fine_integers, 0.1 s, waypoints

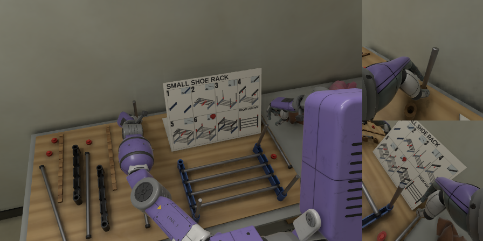R 574 -217 157, 0 0 -100, 91 42 0, 11, tips 15 28 124, 15 65 126, 7 43 74, -10 40 66. L 794 320 61, 49 -48 -73, -71 -71 0, 15, tips 15 -26 124, 15 -68 126, 6 -43 74, -10 -40 66. Base. Camera 18 352 982, 60 -19 -77, -26 -96 3
57425,-21704,15700,16873,26468,-61,1076,1504,2850,12412,1496,6520,12553,672,4333,7385,-1002,3985,6572,79399,32046,6063,24834,-10294,9838,1516,1541,-2567,12420,1537,-6824,12552,620,-4343,7404,-1007,-3984,6571,0,0,0

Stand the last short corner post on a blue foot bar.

57448,-21723,15659,17074,26352,-97,1061,1514,2838,12415,1482,6493,12549,665,4343,7373,-1000,3960,6530,79394,32038,6053,24773,-10401,9808,828,1541,-3067,12420,1537,-6324,12552,610,-4354,7426,-1006,-3990,6531,-67,-5,-1
